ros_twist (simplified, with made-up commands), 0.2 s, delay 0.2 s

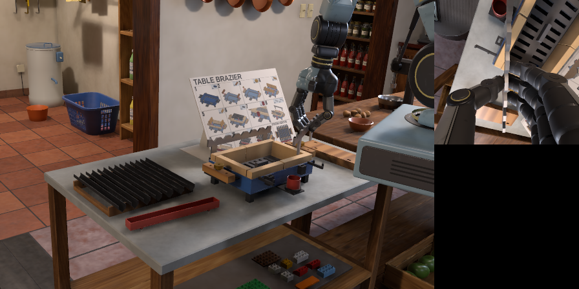R 452 -234 186, 10 1 -100, 99 14 10, 0, tips 0 -14 175, 30 9 178, 0 10 178, -30 10 178. Base. Camera -60 1109 599, 50 -80 -33, -84 -54 5

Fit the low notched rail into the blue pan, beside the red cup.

twist: {linear: {x: -0.007, y: 0.186, z: -0.055}, angular: {x: -0.01, y: -0.04, z: -0.73}}
gripper: {position: 0.000}
thumb: {thumb_x: 0.000, thumb_y: 0.000, thumb_z: 0.000}
index: {index_x: 0.000, index_y: 0.000, index_z: 0.000}
middle: {middle_x: 0.000, middle_y: 0.000, middle_z: 0.000}
ring: {ring_x: 0.000, ring_y: 0.000, ring_z: 0.000}
cmd_vel: {linear: {x: 0.000, y: 0.000}, angular: {z: 0.00}}
